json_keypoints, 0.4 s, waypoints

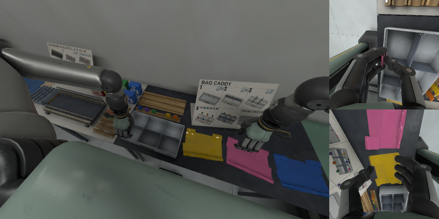R 400 -264 932, 0 0 -100, -100 0 0, 50, tips 0 -35 145, 23 33 146, 0 33 146, -23 33 146. L 291 282 871, -20 0 -98, 98 -3 -20, 0, tips 0 7 144, 23 -3 145, 0 -10 147, -23 -2 145. Base. Head 17 54. Camera 123 22 1424, 55 17 -82, 29 -96 0
{"right": {"points": [400.1, -263.7, 1052.4, 434.6, -264.0, 932.3, 365.0, -263.8, 932.5], "thumb": [0.0, -34.7, 144.9], "index": [23.0, 32.7, 146.4], "middle": [0.0, 32.7, 146.4], "ring": [-23.0, 32.7, 146.4]}, "left": {"points": [313.9, 282.2, 988.2, 300.3, 282.2, 868.6, 280.7, 282.7, 872.5], "thumb": [0.0, 7.2, 144.3], "index": [23.0, -2.6, 144.7], "middle": [0.0, -10.0, 147.1], "ring": [-23.0, -1.7, 144.6]}, "base": [0.0, 0.0, 0.000], "head": [0.299, 0.950]}

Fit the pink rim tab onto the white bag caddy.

{"right": {"points": [400.6, -263.9, 1052.1, 435.2, -264.3, 932.0, 365.4, -264.1, 932.2], "thumb": [0.0, -35.2, 144.3], "index": [23.0, 32.6, 146.6], "middle": [0.0, 32.6, 146.6], "ring": [-23.0, 32.6, 146.6]}, "left": {"points": [303.0, 287.4, 983.2, 288.3, 288.1, 863.7, 268.7, 288.8, 867.8], "thumb": [0.0, 1.4, 142.0], "index": [23.0, -2.9, 144.8], "middle": [0.0, -2.5, 144.1], "ring": [-23.0, -2.1, 144.8]}, "head": [0.296, 0.953]}
